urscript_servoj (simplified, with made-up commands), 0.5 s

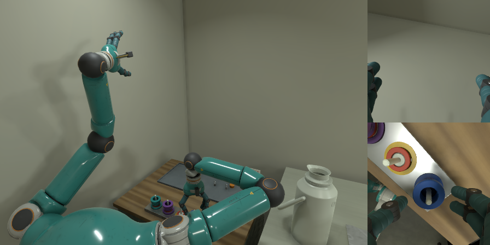R joints 111 93 -58 132 -73 94 -49, 404 -248 83, 0 0 -100, 46 -89 0, 58, tips 0 -38 145, 12 38 146, -12 37 146. L joints 164 5 1 74 156 109 -162, 461 10 731, 100 2 8, 8 -12 -99, 126, tips 0 75 145, 12 -74 147, -12 -74 147. Torso joints 248. Base. Camera -383 -354 756, 93 16 -33, 15 -99 -5
right: servoj([1.9445, 1.6257, -1.0055, 2.3082, -1.2779, 1.6349, -0.8595])
right: rq_move(137)
right: set_thumb([0.000, -0.038, 0.145])
right: set_index([0.012, 0.038, 0.146])
right: set_middle([-0.012, 0.037, 0.146])
left: servoj([2.8590, 0.0925, 0.0234, 1.2835, 2.7279, 1.8968, -2.8212])
left: rq_move(0)
left: set_thumb([0.000, 0.075, 0.145])
left: set_index([0.012, -0.074, 0.147])
left: set_middle([-0.012, -0.074, 0.147])
set_torso([0.248])
set_base([0.000, 0.000, 0.0000])

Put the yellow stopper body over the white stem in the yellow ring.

right: servoj([1.9105, 1.7075, -0.9697, 2.0313, -1.2784, 1.7151, -1.2323])
right: rq_move(141)
right: set_thumb([0.000, -0.037, 0.145])
right: set_index([0.012, 0.036, 0.146])
right: set_middle([-0.012, 0.036, 0.146])
set_base([0.000, 0.000, 0.0001])
